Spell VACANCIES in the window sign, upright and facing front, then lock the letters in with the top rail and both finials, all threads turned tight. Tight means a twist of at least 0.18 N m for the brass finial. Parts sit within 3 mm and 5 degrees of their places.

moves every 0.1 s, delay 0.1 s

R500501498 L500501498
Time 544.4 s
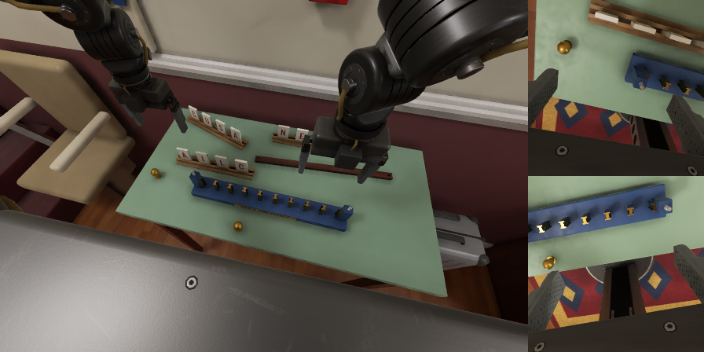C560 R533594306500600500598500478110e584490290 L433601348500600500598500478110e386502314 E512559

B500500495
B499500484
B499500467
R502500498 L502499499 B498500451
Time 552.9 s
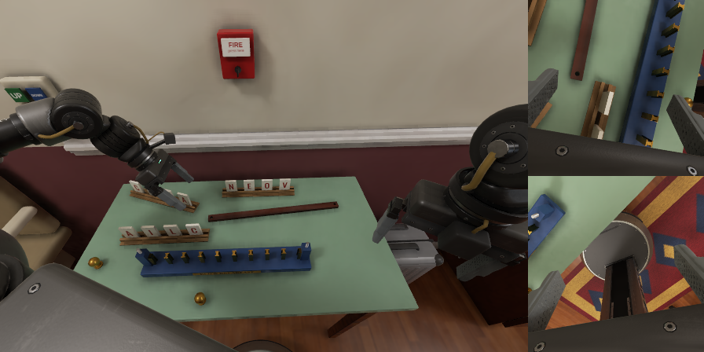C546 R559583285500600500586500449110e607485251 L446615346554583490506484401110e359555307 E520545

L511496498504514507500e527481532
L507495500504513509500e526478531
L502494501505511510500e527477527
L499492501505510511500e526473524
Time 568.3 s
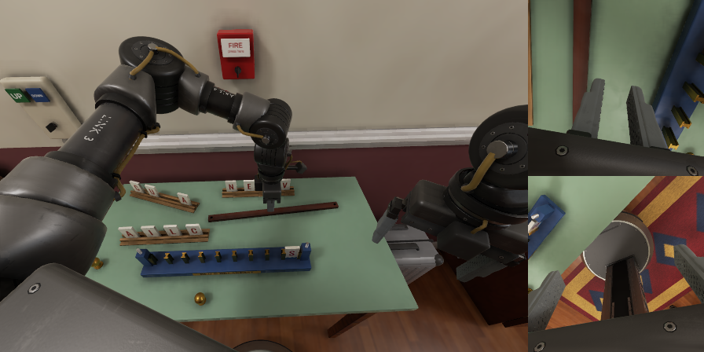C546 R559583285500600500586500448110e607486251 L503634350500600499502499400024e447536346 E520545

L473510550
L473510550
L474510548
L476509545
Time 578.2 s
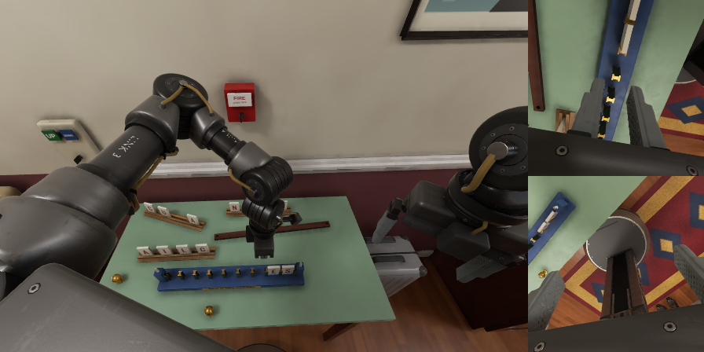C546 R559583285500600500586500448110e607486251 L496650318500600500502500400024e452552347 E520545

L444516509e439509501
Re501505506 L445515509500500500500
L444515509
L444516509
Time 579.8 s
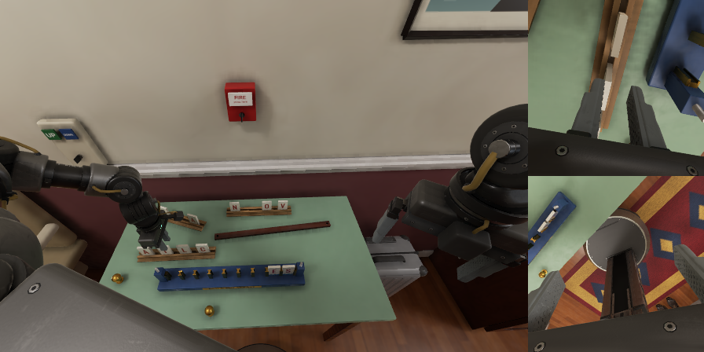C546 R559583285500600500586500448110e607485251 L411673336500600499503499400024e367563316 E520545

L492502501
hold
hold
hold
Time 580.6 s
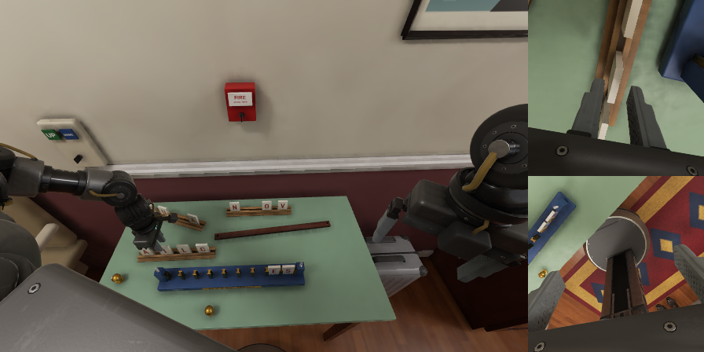C546 R559583285500600500586500448110e607485251 L407679338500600500503500400024e365564315 E520545

L500519499
L500514499
L500508498
hold
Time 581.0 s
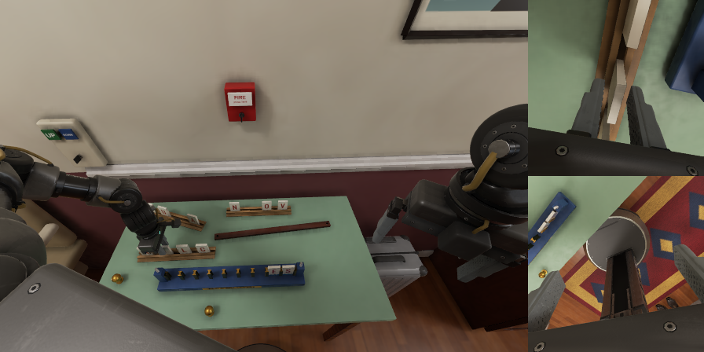C546 R559583285500600500586500448110e607485251 L407686338500600500503500400024e368568317 E520545

hold
L499500499501500500476
hold
L499500499500500500500
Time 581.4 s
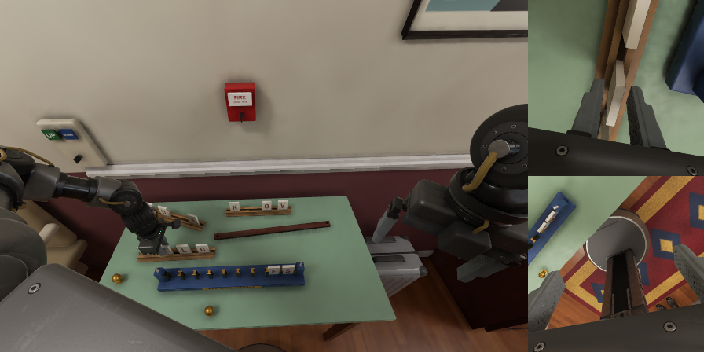C546 R559583285500600500586500448110e607485251 L406686338500600500503500400024e368569317 E520545

hold
hold
hold
hold
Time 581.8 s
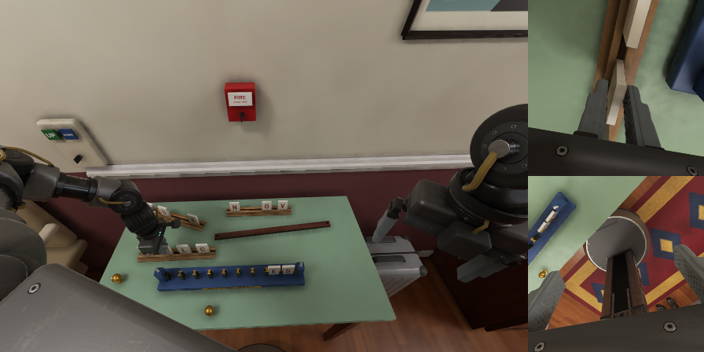C546 R559583285500600500586500448110e607485251 L406686338500600500503500400011e368569317 E520545

hold
L500501498
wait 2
L500486499
L500471499
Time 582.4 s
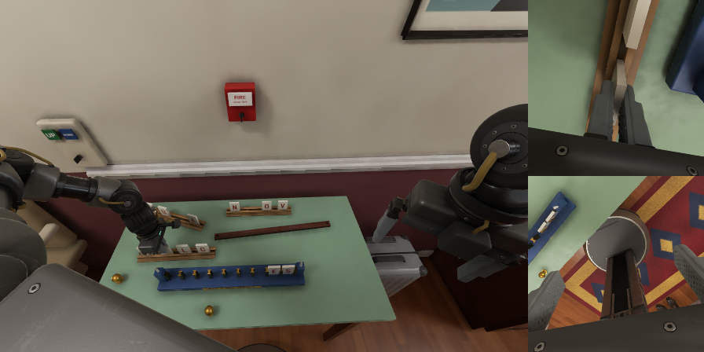C546 R559583285500600500586500448110e607485251 L407686338500600500503500400007e368569317 E520545

L504456498
L510452495
L525457492
L539467490
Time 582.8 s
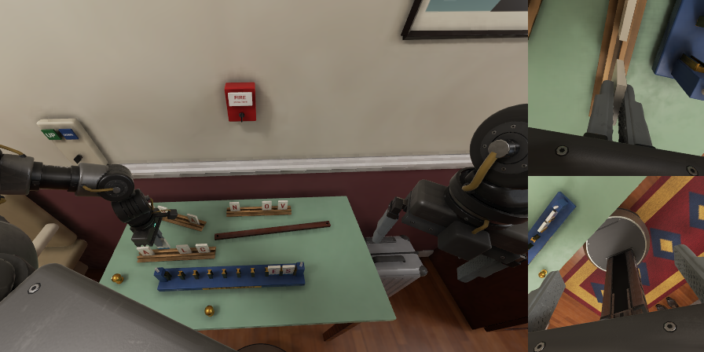C546 R559583285500600500586500448110e607485251 L409669337500600501503501400007e364562313 E520545

L552483488e537497541
L558494487e548502548
L561501485e558507550
L560503484e562510546
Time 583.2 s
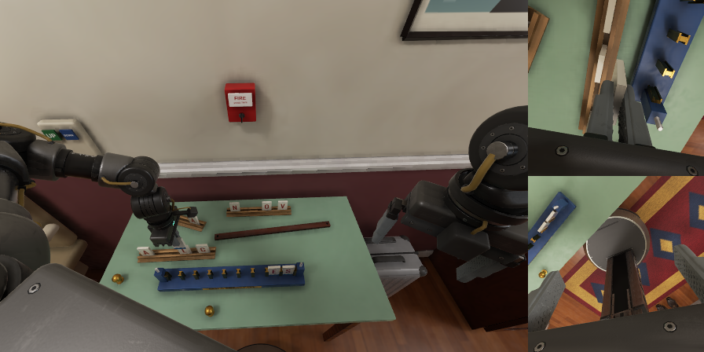C546 R559583285500600500586500448110e607485251 L429662332500600500503500400007e373561323 E520545

L560502484e566509542
L560503483e570511537
L560502484e572509531
L560503484
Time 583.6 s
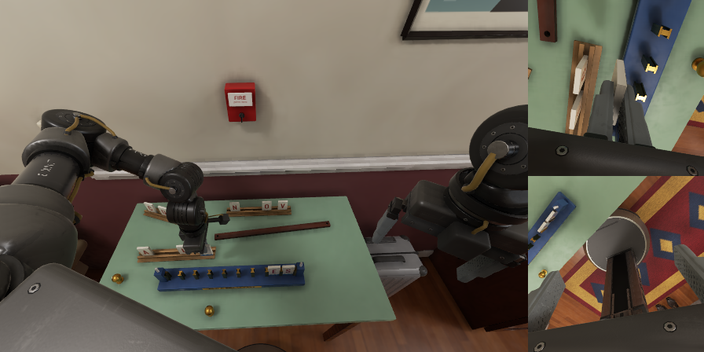C546 R559583285500600500586500448110e607485251 L453663326500600500503500400007e398565339 E520545

L560502485
L560502484
L558502485
L555504485e564505502
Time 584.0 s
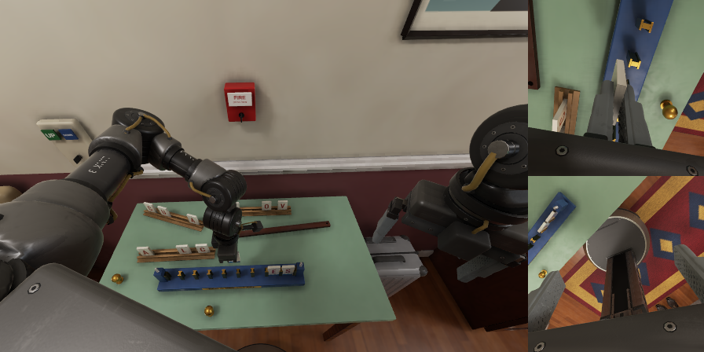C546 R559583285500600500586500448110e607485251 L477664320500600500503500400007e426568346 E520545

L547506487
L535508490
L519509494500501499500
L507508497
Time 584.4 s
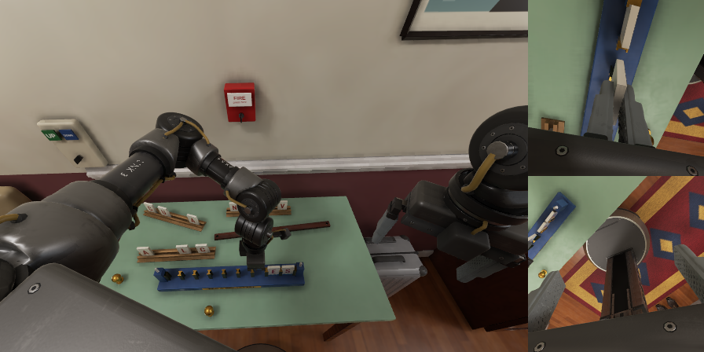C546 R559583285500600500586500448110e607485251 L494667316500600500503500400007e447571346 E520545

L499505499
hold
hold
hold
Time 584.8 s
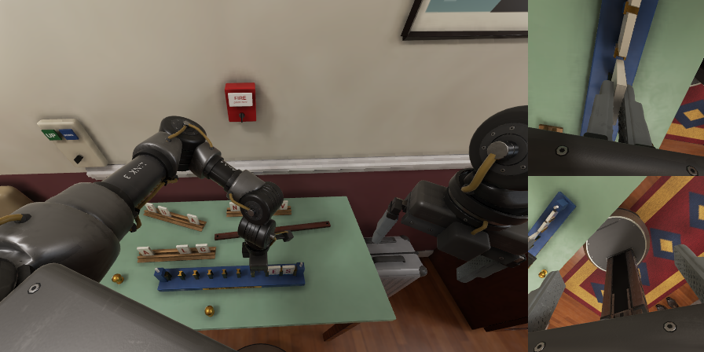C546 R559583285500600500586500448110e607486251 L495668316501600500502500400007e449573345 E520545

hold
L499502498
L499503498
L499505498
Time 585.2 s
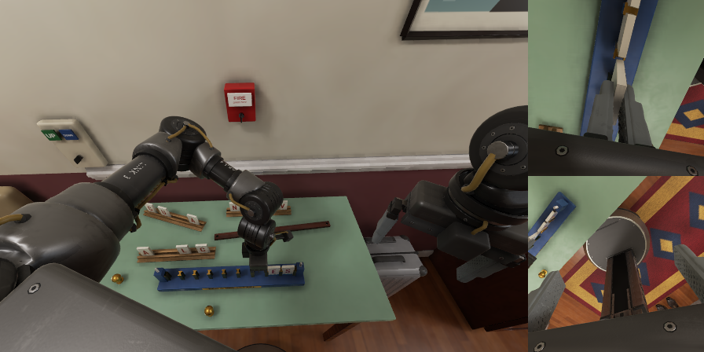C546 R559583285500600500586500448110e607486251 L494669316501600500502500400007e449573345 E520545

L499505498
L499505498
L500505499
hold
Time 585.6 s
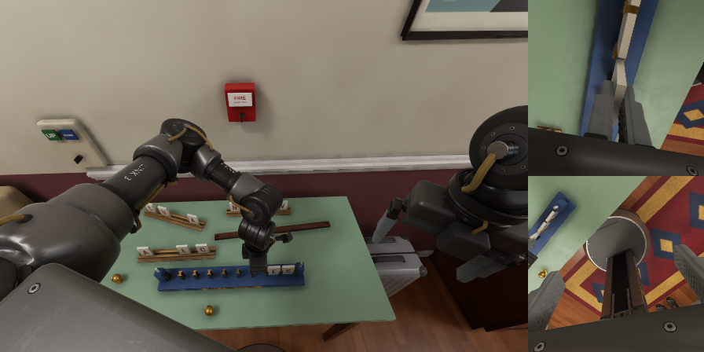C546 R559583285500600500586500448110e607486251 L494670316500600500502500400007e449575345 E520545

hold
hold
hold
hold
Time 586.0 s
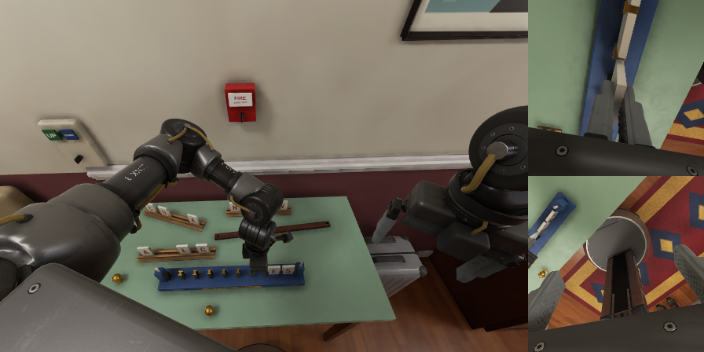C546 R559583285500600500586500448110e607486251 L495670316500600500502500400007e449575345 E520545

L500499499
L499494499
L499491499
L500493498
L500498498
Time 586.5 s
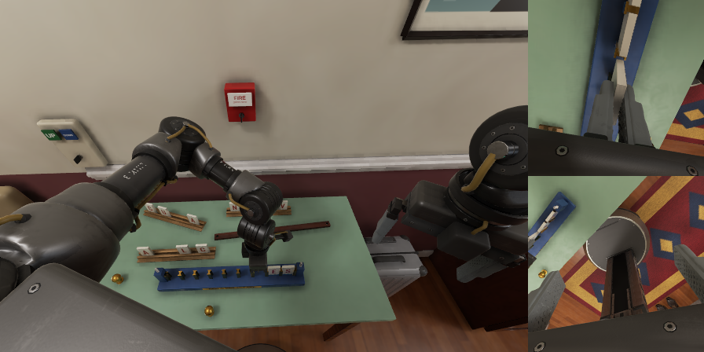C546 R559583285500600500586500448110e607485251 L494668316501600500502500400007e448573345 E520545

L500502498
L499503498
hold
hold
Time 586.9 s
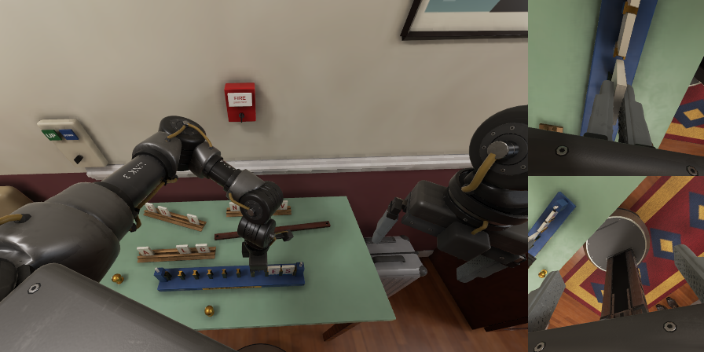C546 R559583285500600500586500448110e607486251 L495668316501600500502500400007e449573346 E520545

hold
L500501498
hold
L500503499
L499504499
L499506499
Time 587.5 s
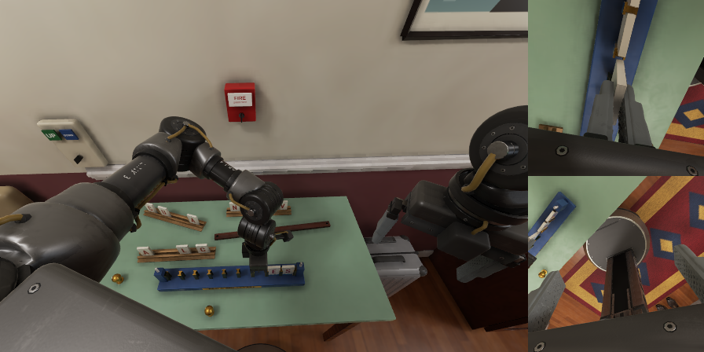C546 R559583285500600500586500448110e607486251 L495668316501600500502500400007e449573345 E520545

L499506498
L499506498
L500504498
hold
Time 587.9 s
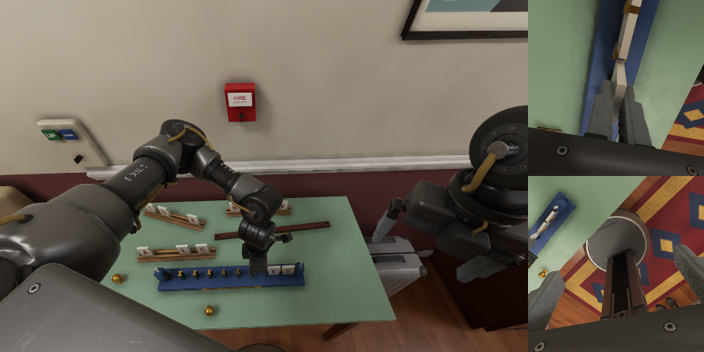C546 R559583285500600500586500448110e607486251 L494671316501600500502500400007e449575345 E520545

hold
hold
L499509499
L499517499
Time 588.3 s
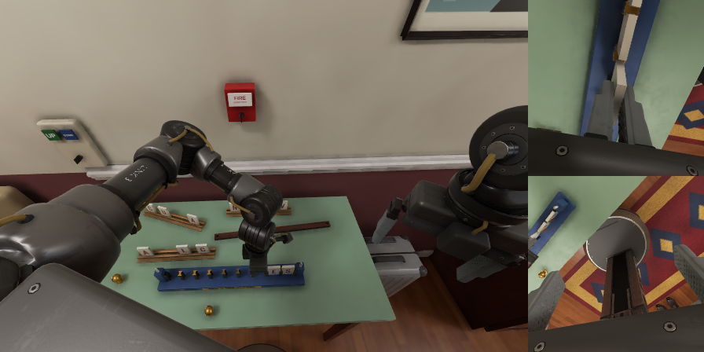C546 R559583285500600500586500448110e607486251 L495671316501600500502500400007e449576345 E520545

L499521498
L499520498
L499516498
L499511499501500500517
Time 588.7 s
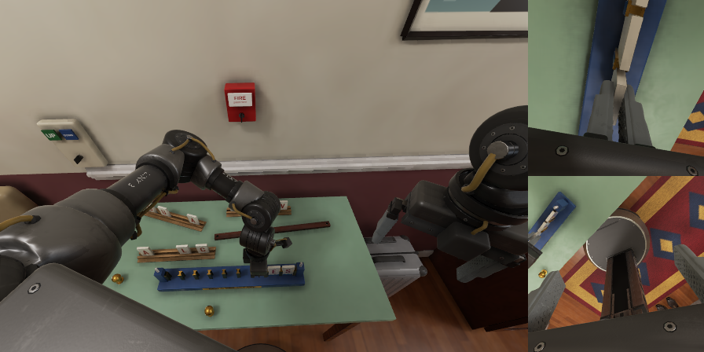C546 R559583285500600500586500448110e607486251 L494679316500600500502500400007e448581343 E520545

L500506498
hold
hold
L499500499
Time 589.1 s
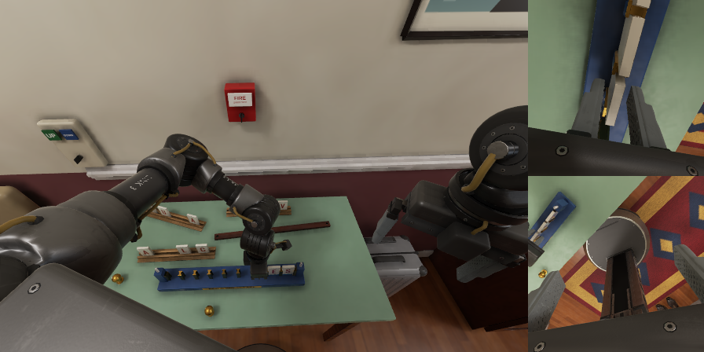C546 R559583285500600500586500448110e607486251 L494681316500600500502500400024e448583343 E520545

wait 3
L498485499e502485504
L494469501
L484460508500501500500
L471465514500502501500
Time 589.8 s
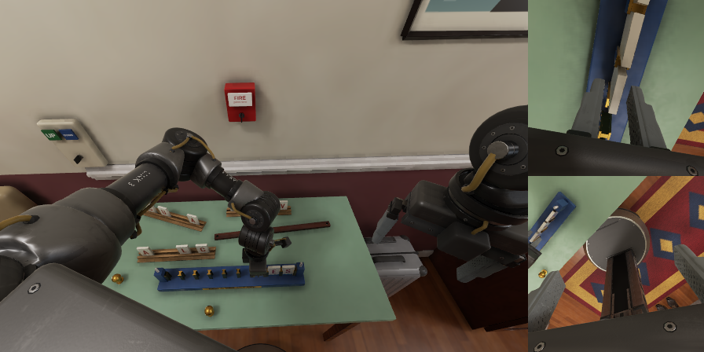C546 R559583285500600500586500448110e607485251 L494675316501600501502501400024e448578344 E520545

L458477522500503501500
L450491526500504500500
L445502528500504500500e437490495
L446505528501504500500
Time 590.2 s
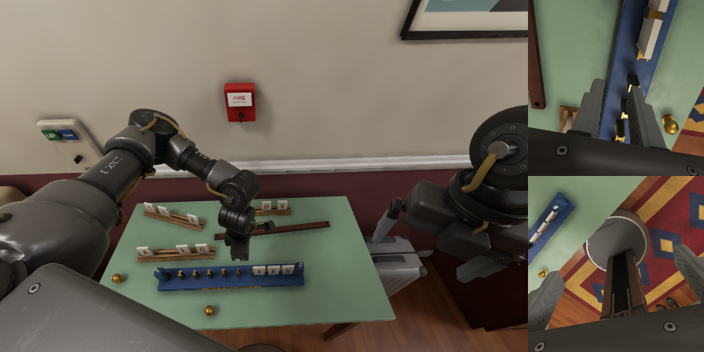C546 R559583285500600500586500448110e607486251 L479665325500600501498501400024e430569347 E520545

L446505529501504501500
L448505527501504500500
L447505528501504500500
L446506528501504500500
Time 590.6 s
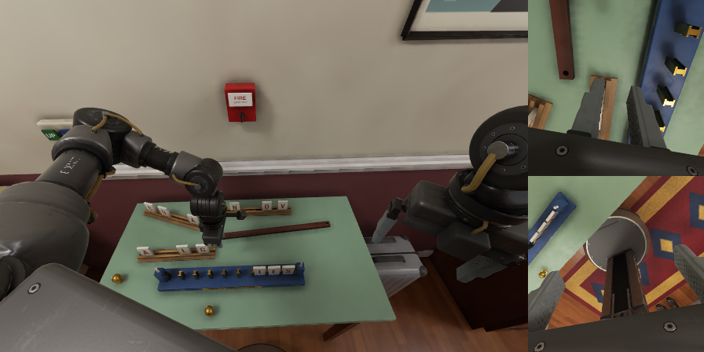C546 R559583285500600500586500448110e607486251 L459667337500600501492501400024e406566342 E520545

L446506528501504500500e465493483
L447505528501504500500
L448504529501505500500
L448504529501505500500
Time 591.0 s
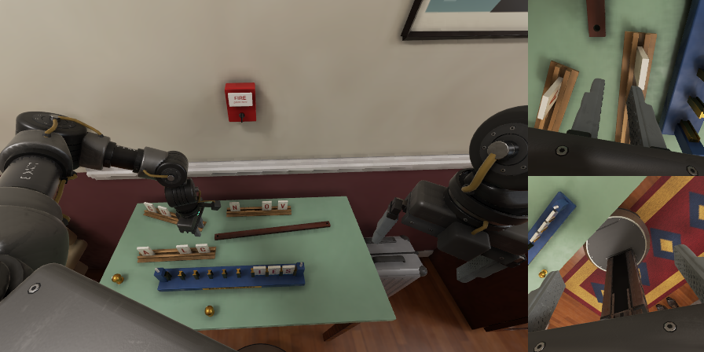C546 R559583285500600500586500448110e607486251 L438669348501600502487502401024e388563334 E520545

L448505528501504500500
L446505528501504500500
L446505528501504500500e495499496
L447505529502504500500
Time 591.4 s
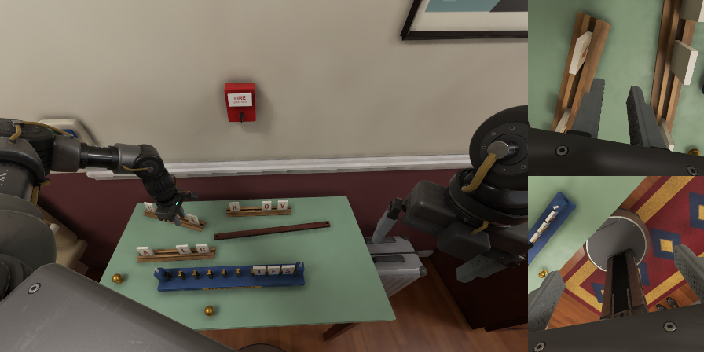C546 R559583285500600500586500448110e607486251 L418671361501600503481503402024e377563327 E520545

L447505529502504500500
L447505528501504501500
L448505528501504500500
L449504528501504500500
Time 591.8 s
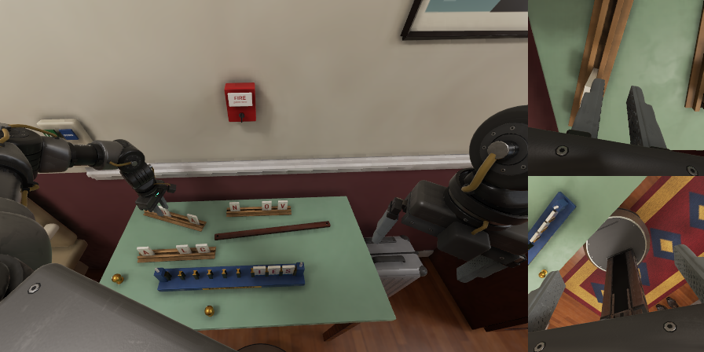C546 R559583285500600500586500448110e607485251 L399673371502600504476504403024e374563324 E520545

L455504523501504500500
L464503518501503501500
L476502511501502501500
L486501506
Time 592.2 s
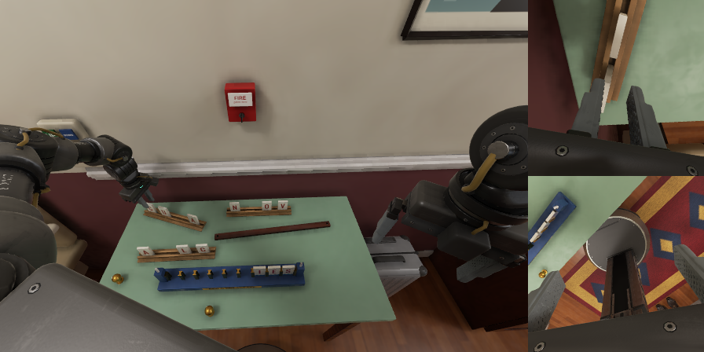C546 R559583285500600500586500448110e607485251 L379674383502600504471505405024e378566326 E520545

L493500502
hold
hold
hold
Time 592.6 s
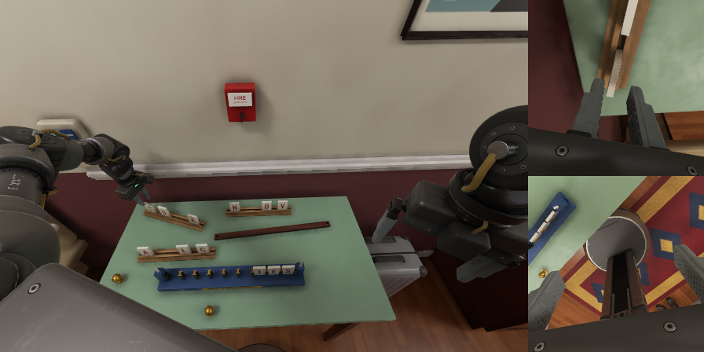C546 R559583285500600500586500448110e607486251 L375675386502600505470505405024e380568328 E520545

L500509497
L501518497500501500500
L501525497
L501524498
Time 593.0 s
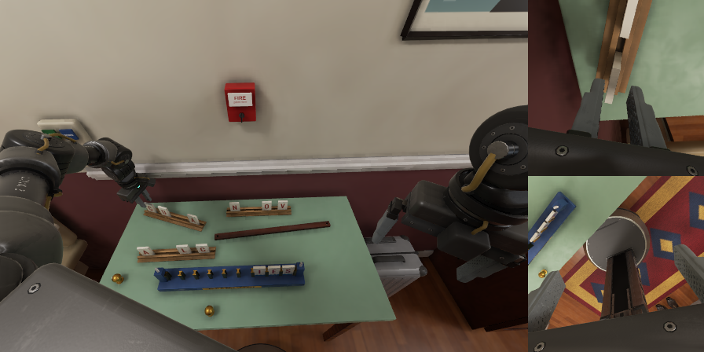C546 R559583285500600500586500448110e607486251 L375679386502600505469505405024e381570329 E520545

L501520498
L501513497
L500506497
hold
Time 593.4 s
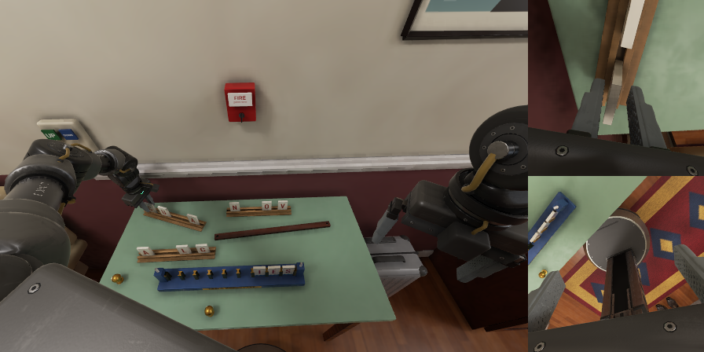C546 R559583285500600500586500448110e607485251 L375686386502600505469505405024e386577329 E520545

hold
L501500497500500500476
hold
hold
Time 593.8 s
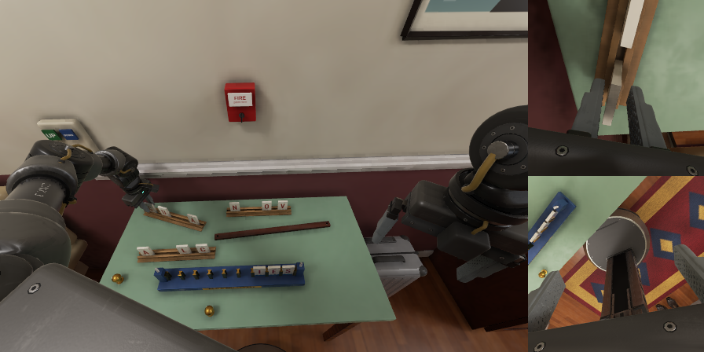C546 R559583285500600500586500448110e607486251 L375686386502600505469505405019e386578330 E520545

L500499496
hold
hold
hold
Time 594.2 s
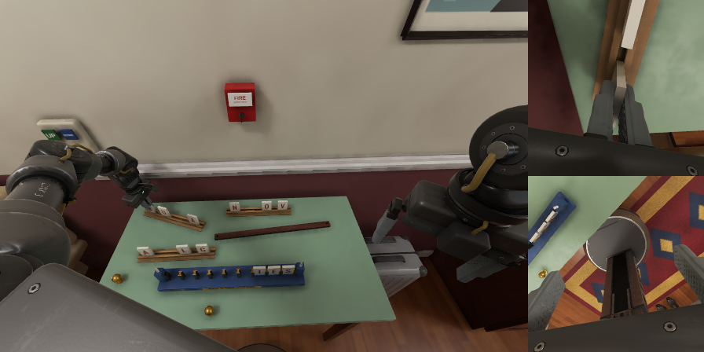C546 R559583285500600500586500448110e607485251 L375686386502600505469505405007e386577330 E520545

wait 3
L500500497
hold
hold
L500499497
hold
hold
L500485497
L500470496
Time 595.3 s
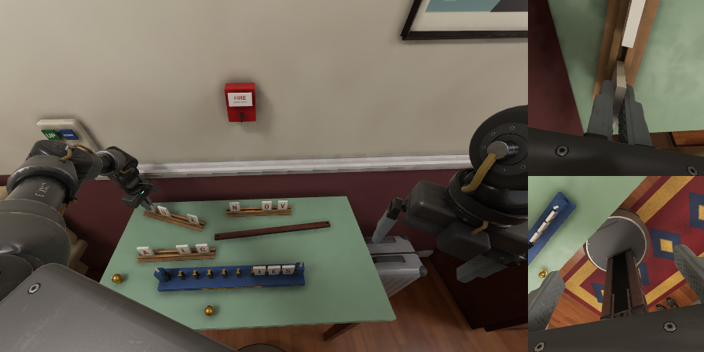C546 R559583285500600500586500448110e607485251 L375686386502600505469505405007e386578330 E520545

L503455494500499500500
L509451489
L521456481500498500500
L533467474499497500500
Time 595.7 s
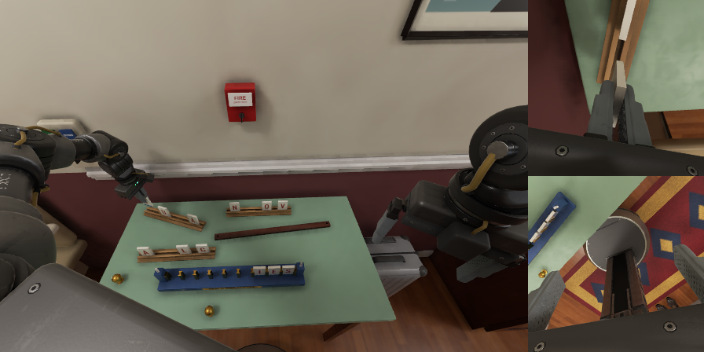C546 R559583285500600500586500448110e607486251 L378669384501600506470506405007e377565326 E520545

L544482469499496500500
L550494467498496500500
L553501465498495500500e509499509
L554502465498495499500e513499513
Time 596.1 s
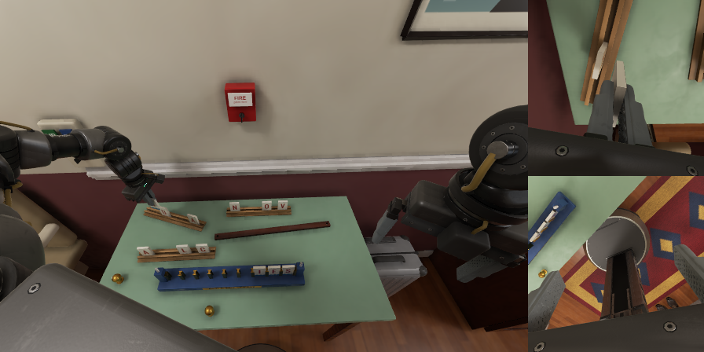C546 R559583285500600500586500448110e607486251 L395662372501600505475505403007e370559320 E520545

L554502465499495499500
L553502465499496500500
L553502465499496500500
L552502466499496500500
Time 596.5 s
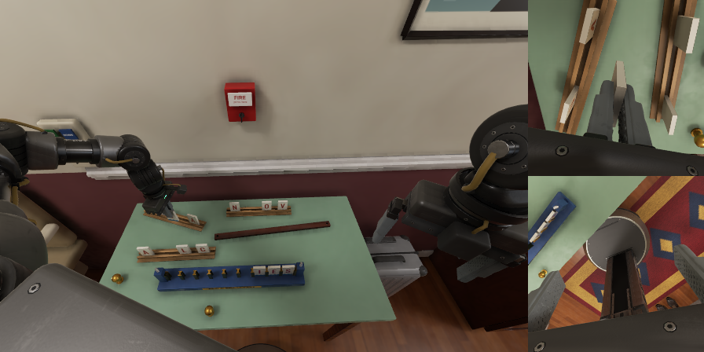C546 R559583285500600500586500448110e607485251 L415662359500600504481504402007e372559322 E520545

L552502466499495500500
L553502465499495500500e540506530
L552502466499495500500
L552502466499496500500
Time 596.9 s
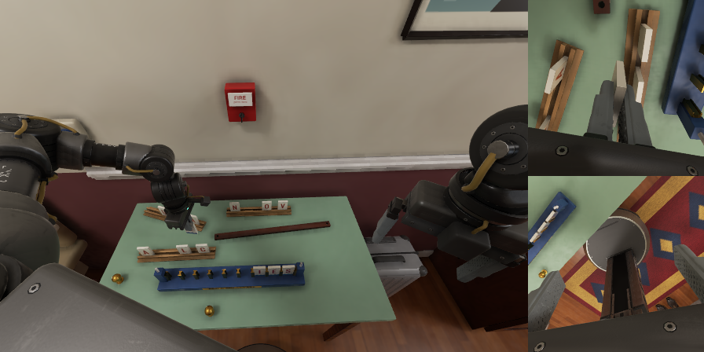C546 R559583285500600500586500448110e607486251 L436663345500600503488503401007e382562330 E520545

L552502466499495500500
L552502466499495500500
L554502465499495499500e562509525
L553502465498496499500
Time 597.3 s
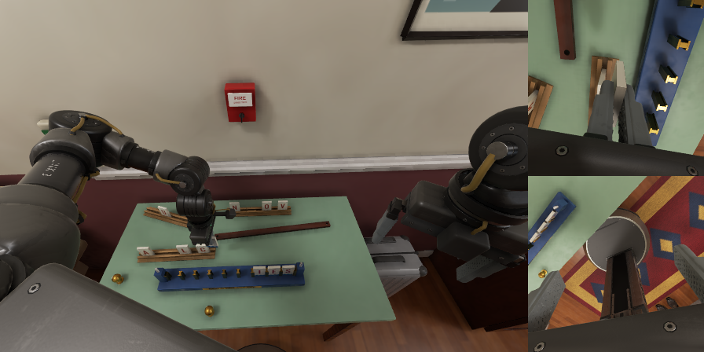C546 R559583285500600500586500448110e607486251 L456664332500600502494502400007e400566340 E520545

L552501466499496500500
L548503468499495501500
L541506472500496500500
L532508478499497500500
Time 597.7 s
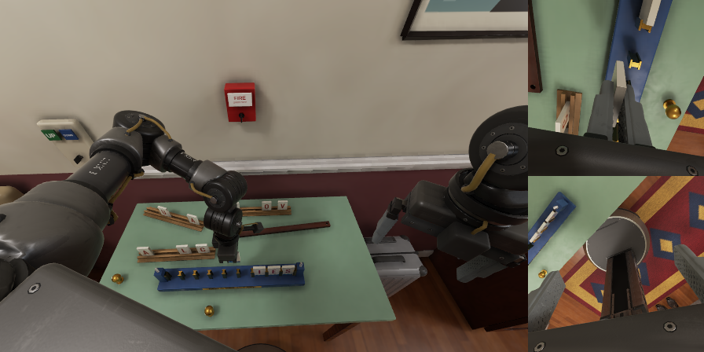C546 R559583285500600500586500448110e607485251 L476665320500600500500500400007e426570346 E520545

L517508487
L506508494
hold
hold
